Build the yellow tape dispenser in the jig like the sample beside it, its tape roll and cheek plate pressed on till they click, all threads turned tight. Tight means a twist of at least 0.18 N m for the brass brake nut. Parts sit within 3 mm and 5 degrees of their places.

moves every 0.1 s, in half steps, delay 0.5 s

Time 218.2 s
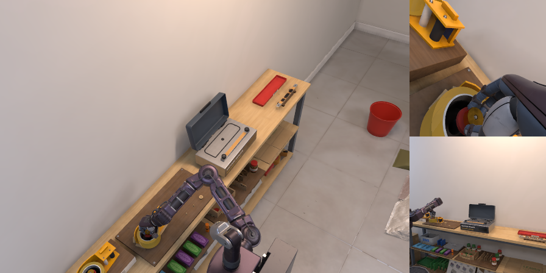C546 R420885465499600500409499542017t510523604i522552605m504554606r491536547l481535542e493820496

hold
Ri497483493m500483491
Ri496481492m499484492
hold
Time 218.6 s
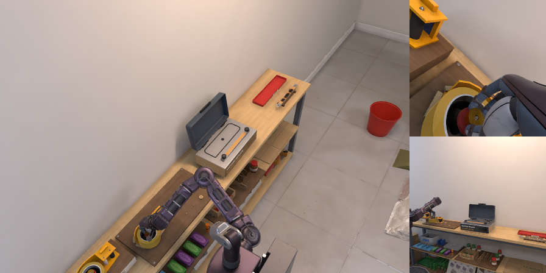C546 R420885464499600501418499557016t510523604i520553605m500552605r491536547l481535542e489820493

hold
hold
hold
R501500494500502500500e499492496
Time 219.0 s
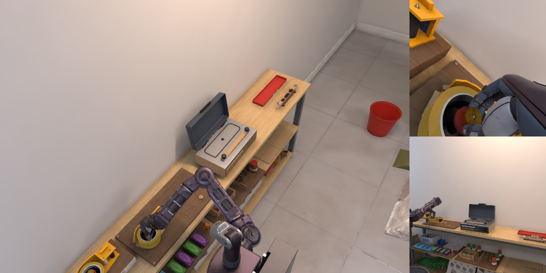C546 R420885465499600500419499558018t512522604i519554606m504552605r491536547l481535542e489820493

R501500494500514500500e490482481
R501498494500528500500e482472467
R501498494500538500500e477466457
R501498494500540500500e476468455
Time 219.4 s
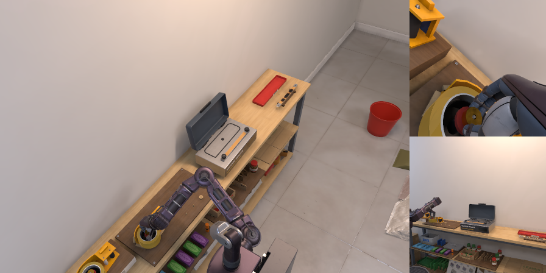C546 R420885465499600500419499558018t512522604i518554606m504552605r491536547l481535542e489820493

R501498494500540500500
R501498494500538500500e477484461
R502500496500526500500
hold
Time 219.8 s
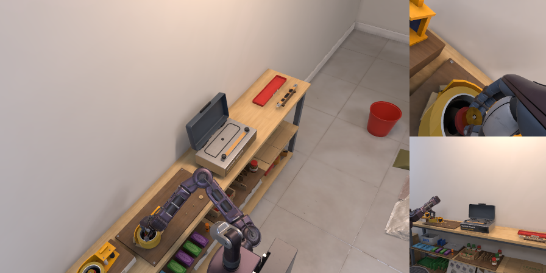C546 R420885465499600500432499573018t510523604i518554605m505552605r491536547l481535542e486815487

R502498496
hold
Rt512529488i498482493m499483492
hold
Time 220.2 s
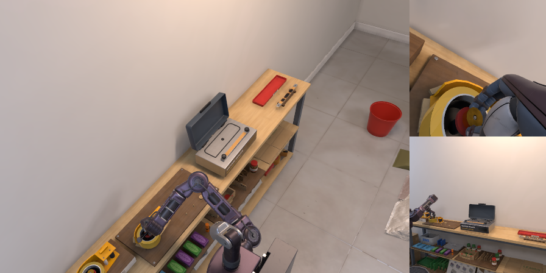C546 R420885465499600500449499586018t508523603i519553605m505553605r491536547l481535542e482811480

R502498496500506498500
R502498496500522498500e487490474
R501498496500536500500e481482457
R501498494500542500500e478480449
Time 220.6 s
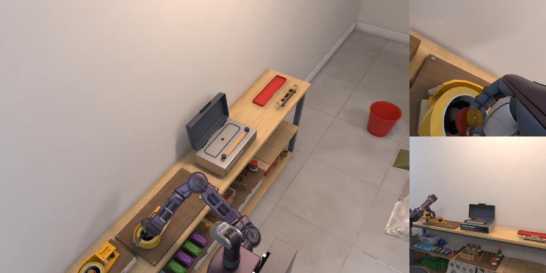C546 R420885465499600500449499586018t508523603i519553605m505553605r491536547l481535542e482811480

R501498494500536500500e482482453
R501498496500520500500t513529487
hold
hold
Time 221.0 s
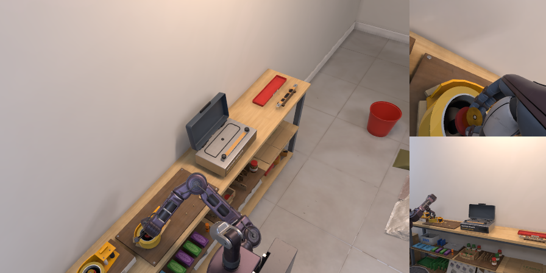C546 R420885465500600500460499592018t508523604i518554605m504552605r491536547l481535542e480809476

R501498494500502500500
Rt510521493i499487495m500488494
Rt503506499i500496499m500496499
Rt500499500i500501500m500501500
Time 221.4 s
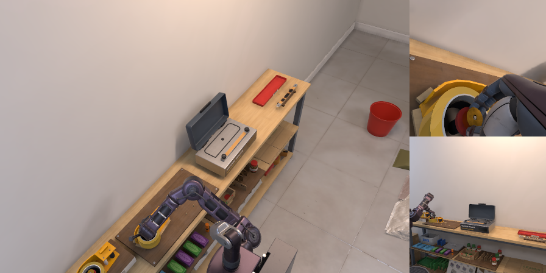C546 R420885465499600501475499597018t508523603i518553605m504553605r491536547l481535542e478807470

Rt500496500i499503500m500503500
Rt501495500i499505500m500506500
Rt503492500i500508499m500509499r500500501l500500502
Rt504495501i501507499r500498505l500499503
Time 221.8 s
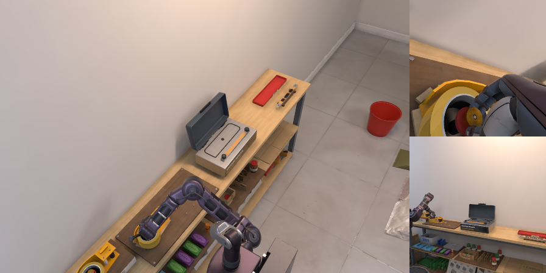C546 R420885465499600501475499597019t507522604i519555606m505554606r491536547l481535542e478807470

Rt504498501i502503500m500503500r500499504l501498505
Rr501498504l501497504
Rm501499500r500499504l501499504
Ri500499500r500500504l501500503
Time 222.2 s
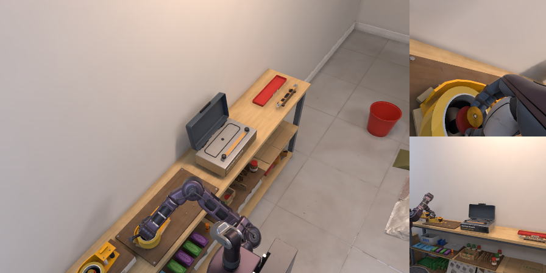C546 R420885464500600501476499597030t508518604i518560606m505560606r491536547l481535542e478807470

Rl500500501
Rl500500501
Rr500500501
hold
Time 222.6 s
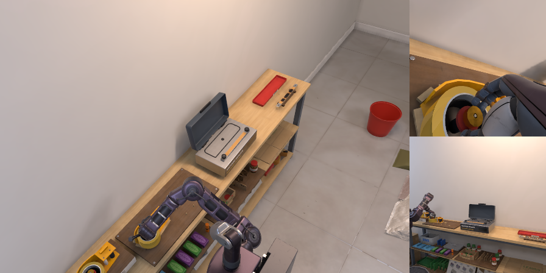C546 R420885464500600501476499597035t512515604i520563606m505563606r492533552l482533548e478807470

Rt500499500i500501500m500501500
R500496500t500487500i500513500m500513500
R500492500t500477500i500520500m500523500
R502478498
R502462498i500511499
R516444504497496508500
R536432517492488517500i500503500e577452542
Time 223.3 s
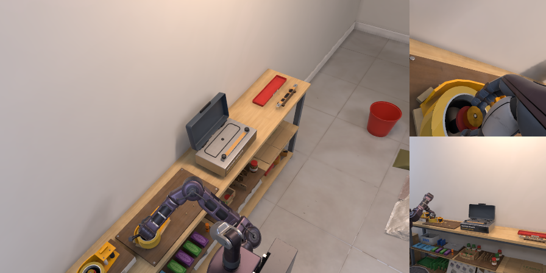C546 R420885464500600501476499597036t512515605i520564605m506564605r491534556l482533550e478807470

R562430532486478528500e620450572
R581436543481472536500e653468594
R591442546479468542500e679504612
R593444544478468544500e690554619
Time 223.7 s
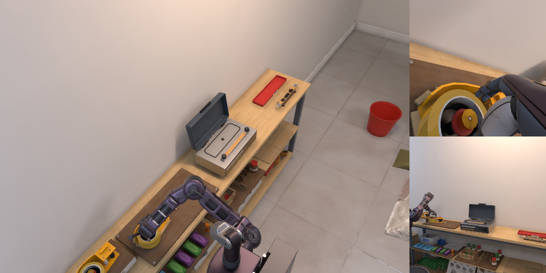C546 R420879465499600500476499597079t512493604i520584605m506585605r491534556l482533550e482804471

R582452539481472540500e675580599
R564462532486478532500e640592572
R538476519492486519500e585570541
R515490506
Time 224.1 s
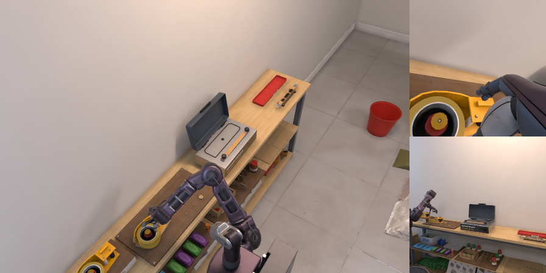C546 R435864472475596486457502590081t512493604i520586605m506586605r491534556l482533550e511797489

hold
hold
R500500500500500500500
R500500500
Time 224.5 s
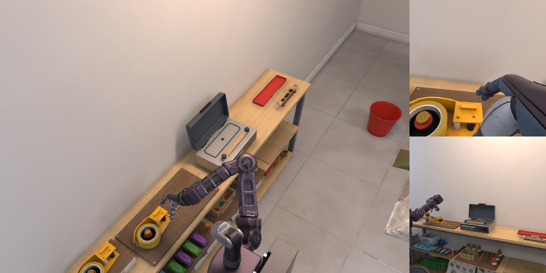C546 R448855479457585471443500582081t512493604i520586605m506586605r491534556l482533550e540814505

hold
hold
hold
R498502500
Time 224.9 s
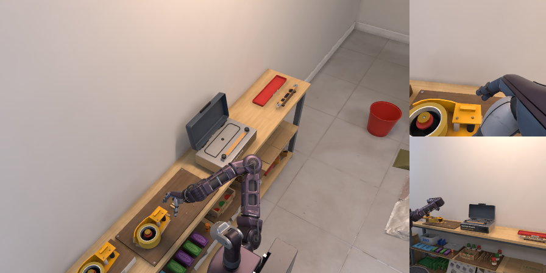C546 R449855479457585470442500582081t512493604i520586605m506586605r491534556l482533550e541814505

hold
hold
hold
hold
hold
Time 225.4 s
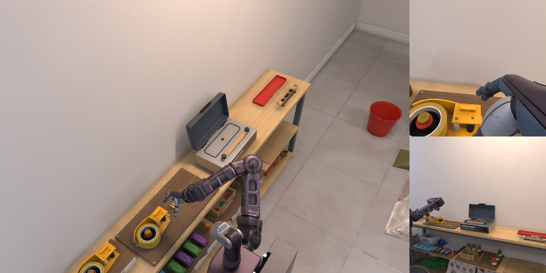C546 R448855479457585470442500582081t512493604i520586605m506586605r491534556l482533550e540815505

hold
hold
hold
hold
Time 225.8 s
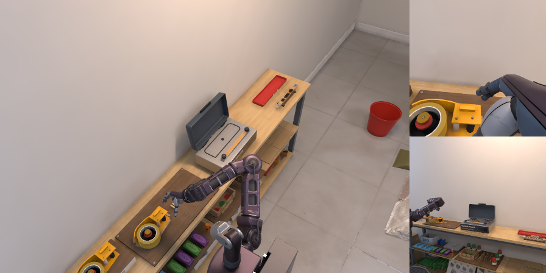C546 R448856479457585470442500582081t512493604i520586605m506586605r491534556l482533550e540815505

hold
hold
hold
hold
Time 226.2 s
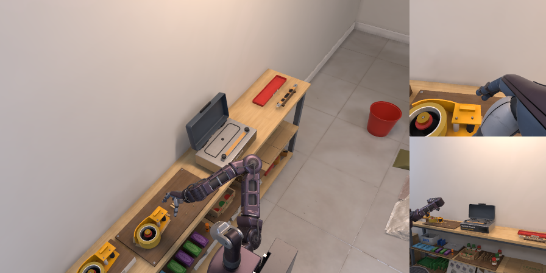C546 R448856479457585470442500582081t512493604i520586605m506586605r491534556l482533550e540815505

hold
hold
hold
hold
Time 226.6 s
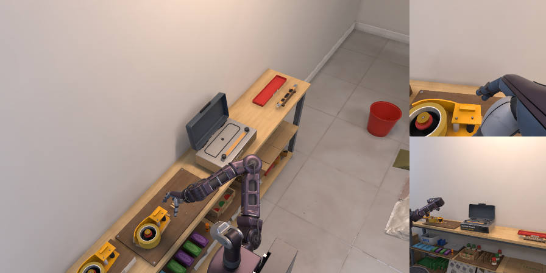C546 R448856479457585470442500582081t512493604i520586605m506586605r491534556l482533550e540815505

done
